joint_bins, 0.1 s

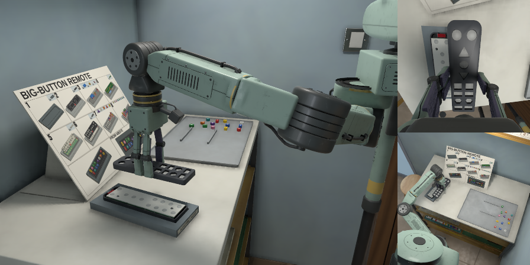R joints -70 104 79 90 -105 -101 -12, 710 207 94, -1 -1 -100, -20 -98 1, 57. Torso joints 598. Camera 444 846 419, 22 -92 -34, -97 -23 0

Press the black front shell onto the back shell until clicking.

126 126 130 122 130 129 139 105 127
